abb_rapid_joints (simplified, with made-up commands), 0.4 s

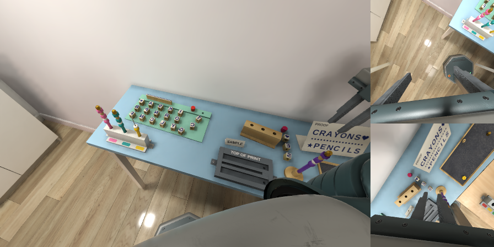R joints 90 118 -77 131 -81 99 -69, 230 -586 257, 0 1 -100, -99 13 0, 28. L joints 116 77 -86 118 -70 113 -135, 424 456 390, 0 0 -100, 0 -100 0, 128. Torso joints 842. Base. Camera 122 -26 651, 57 -21 -80, -35 -94 0
T_ROB_R: MoveAbsJ [89.9,118.0,-77.3,130.8,-81.4,99.0,-68.8], v10, fine, tool0;
T_ROB_R: g_MoveTo 28.3;
T_ROB_L: MoveAbsJ [116.1,77.1,-85.9,117.6,-70.0,113.0,-135.2], v10, fine, tool0;
T_ROB_L: g_MoveTo 128.0;
Set_torso [842.2];
Set_base [0.0,0.0,0.0];

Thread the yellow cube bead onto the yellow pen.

T_ROB_R: MoveAbsJ [86.1,133.1,-79.8,118.9,-84.1,95.0,-81.2], v400, fine, tool0;
T_ROB_L: MoveAbsJ [115.7,77.2,-86.1,117.8,-70.4,112.6,-135.2], v10, fine, tool0;
Set_torso [845.4];
Set_base [0.0,-0.1,0.0];
